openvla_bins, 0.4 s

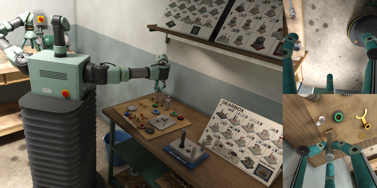R 129 -33 1720, -8 89 44, -95 -20 23, 11, tips 0 -14 147, 12 7 146, -11 7 147. L -819 -330 1686, -9 89 44, 98 14 -10, 142, tips 0 82 147, 71 -41 147, -71 -41 147. Base. Camera 842, 9 -89 -44

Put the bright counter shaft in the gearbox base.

121 115 92 128 128 128 0 128 128 128 128 128 128 128 128 128 128 128 128 128 128 128 255 128 128 128 128 128 128 128 128 128 128 128 128
